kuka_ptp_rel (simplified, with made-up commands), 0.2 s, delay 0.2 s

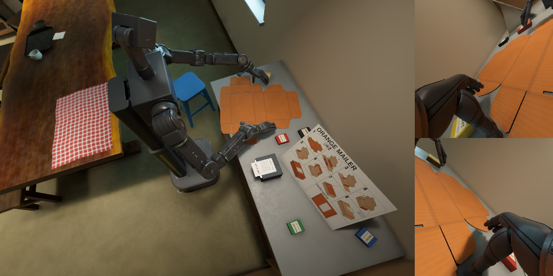R joints 14 31 -34 93 8 -38 32, 563 -178 25, 30 6 -95, 93 19 31, 81, tips 11 -9 104, 18 89 104, 3 90 105, -11 90 102, -24 88 86. L joints 46 22 -46 43 97 -36 -66, 666 168 24, 22 -21 -95, -68 67 -30, 81, tips 11 10 103, 18 -89 104, 3 -90 105, -11 -90 102, -24 -88 86. Torso joints 831. Base. Camera 217 -661 1119, -1 45 -89, 95 -27 -14

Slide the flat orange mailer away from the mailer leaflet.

R: SET_thumb({thumb_x 1.6, thumb_y -1.5, thumb_z -0.7})
L: PTP_REL {A1 0.02, A2 -0.06, A3 0.04, A4 -0.11, A5 0.01, A6 -0.03, A7 -0.08}
L: SET_thumb({thumb_x 1.3, thumb_y 0.4, thumb_z 0.0})
